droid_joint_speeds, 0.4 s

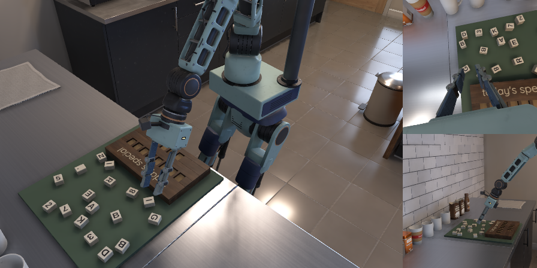R joints -43 27 -23 116 31 10 -18, 559 206 126, 49 12 -86, 25 -97 0, 33. Torso joints 396. Base. Camera 842 745 806, -49 -59 -65, -77 63 1

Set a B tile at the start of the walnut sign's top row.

[0.41, 0.57, 0.29, -0.93, -0.08, 0.33, -0.16, 0.76, 0.000, 0.000, 0.000, 0.000]
